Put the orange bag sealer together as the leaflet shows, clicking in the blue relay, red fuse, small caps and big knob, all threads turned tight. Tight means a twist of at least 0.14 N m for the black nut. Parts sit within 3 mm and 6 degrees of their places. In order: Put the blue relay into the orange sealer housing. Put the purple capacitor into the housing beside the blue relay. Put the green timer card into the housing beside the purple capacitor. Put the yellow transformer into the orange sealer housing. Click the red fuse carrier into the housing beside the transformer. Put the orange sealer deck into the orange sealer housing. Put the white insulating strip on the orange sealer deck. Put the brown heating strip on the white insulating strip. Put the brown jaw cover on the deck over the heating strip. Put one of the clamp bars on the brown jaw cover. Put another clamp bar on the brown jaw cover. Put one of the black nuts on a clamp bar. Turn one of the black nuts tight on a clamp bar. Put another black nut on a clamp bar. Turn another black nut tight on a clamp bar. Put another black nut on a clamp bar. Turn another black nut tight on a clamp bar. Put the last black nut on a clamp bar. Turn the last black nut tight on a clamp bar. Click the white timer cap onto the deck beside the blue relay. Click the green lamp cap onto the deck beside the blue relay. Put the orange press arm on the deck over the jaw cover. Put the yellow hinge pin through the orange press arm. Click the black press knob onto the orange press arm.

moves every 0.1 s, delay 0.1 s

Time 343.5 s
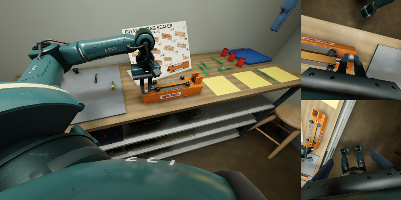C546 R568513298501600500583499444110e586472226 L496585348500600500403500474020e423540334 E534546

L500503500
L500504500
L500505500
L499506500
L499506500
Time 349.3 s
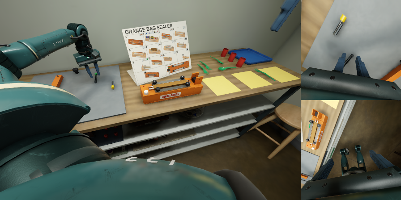C546 R568513298501600500583499444110e586472226 L423589384500600499422500437031e397537314 E534546

B512521500
L499502501500500500500 B515527500
B517530499
B518531499
B517529500
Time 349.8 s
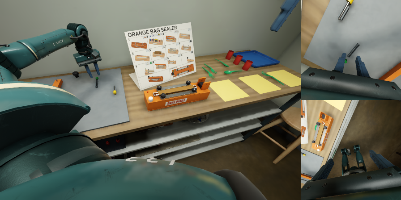C546 R568513298501600500583499444110e587472224 L423589384500600500422500437031e398537312 E534546

B514525500
B510518500
B505509500
hold
hold
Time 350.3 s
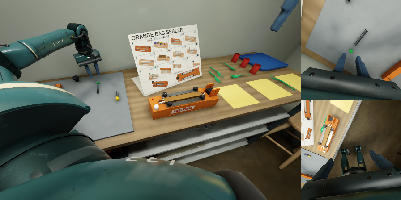C546 R569513298501600499583499444110e587472226 L423589384500600499422500437031e397537313 E534546

hold
hold
hold
hold
L500512500
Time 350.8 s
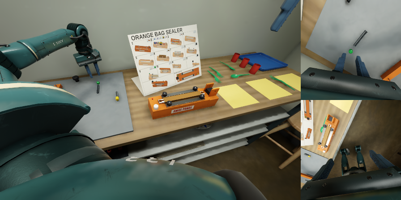C546 R568513298501600500583499444110e587472226 L423589384500600500422500437031e397537314 E534546

L500523500
L500526500500500499500
L500522500
L500517500
L500513500
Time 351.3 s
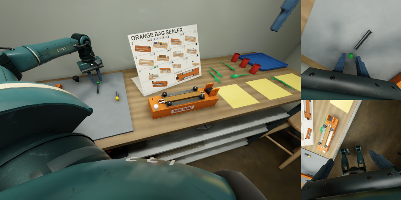C546 R568513298501600500583499444110e587472226 L423600384501600500422500437031e397538314 E534546

L500507500
hold
L500500500
L500500500500500500469
hold
hold
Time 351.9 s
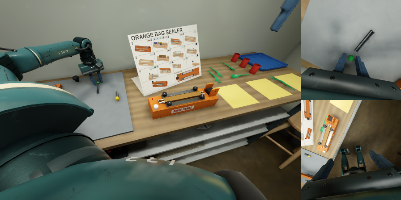C546 R569513298501600500583499444110e586472226 L423602384501600500422501437024e397538314 E534546

hold
hold
hold
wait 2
L500484500
L500466500
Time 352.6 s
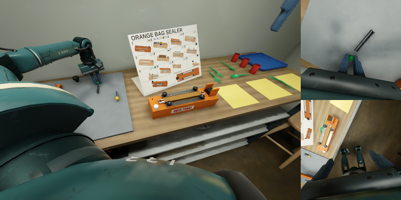C546 R568513298501600500583499444110e586472226 L423602384501600500422500437014e397538314 E534546

L500452500
L503450499
L516458492499503500500
L532471483499506501500
L542485476500507501500
